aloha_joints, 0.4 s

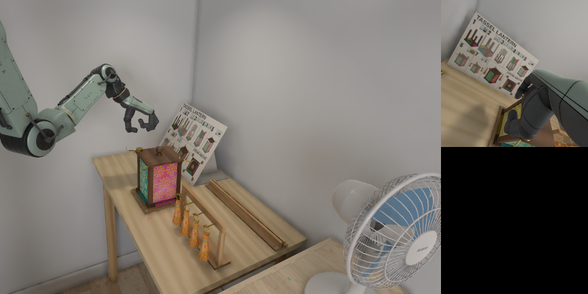R joints -54 13 103 -30 -89 44, 476 390 236, 4 -1 -100, 100 6 4, 18, tips 22 30 129, 23 83 131, 8 52 89, -13 48 80. Torso joints 819. Base. Camera 340 -715 660, 37 84 -39, 93 -36 10
[-0.945, 0.224, 1.800, -0.523, -1.554, 0.768, 0.16, 0.022, 0.030, 0.129, 0.023, 0.083, 0.131, 0.008, 0.052, 0.089, -0.013, 0.048, 0.080, 0.819, 0.000, 0.000, 0.000]

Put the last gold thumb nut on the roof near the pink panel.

[-0.959, 0.391, 1.607, -0.402, -1.430, 0.590, 0.15, 0.022, 0.030, 0.129, 0.022, 0.083, 0.131, 0.008, 0.052, 0.089, -0.013, 0.048, 0.079, 0.819, 0.000, 0.000, 0.000]
